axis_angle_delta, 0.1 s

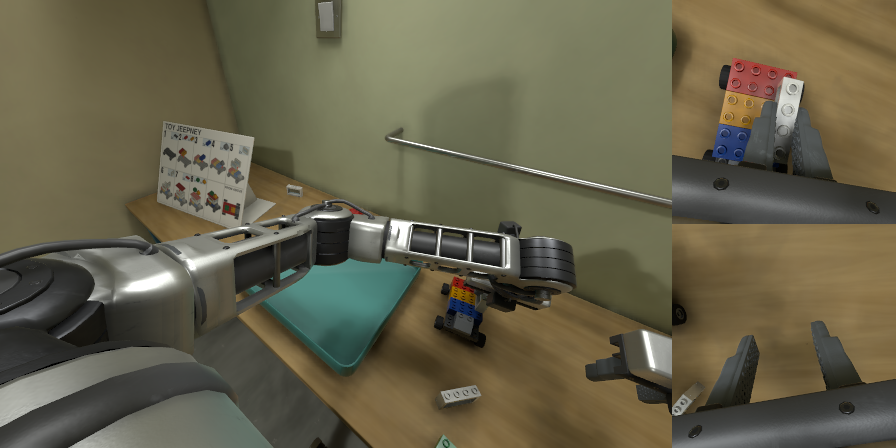R 441 -211 865, 27 4 -96, 13 -99 0, 46. L 528 -36 837, 49 6 -87, 13 -99 0, 14. Base. Head 35 38. Camera 110 50 1245, 64 45 -62, 57 -82 0

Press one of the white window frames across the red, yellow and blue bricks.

right position: 0.0 0.0 -0.1
left position: -0.1 0.1 -0.4; rotation: -0.23 0.86 -0.46 0.2; gripper: 0.0
base: 0.0 0.0 0.0
